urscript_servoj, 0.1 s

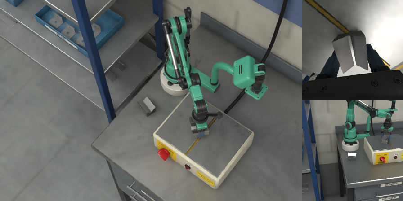R joints -53 3 115 0 90 92, 175 233 140, 0 0 -100, 63 78 0, 44. Camera 815 643 1828, -33 -33 -89, -63 78 -6
servoj([-0.9255, 0.0513, 2.0064, 0.0010, 1.5712, 1.6041])
rq_move(108)

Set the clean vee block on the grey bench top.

servoj([-0.9255, 0.0435, 1.9875, 0.0010, 1.5712, 1.6041])
rq_move(142)
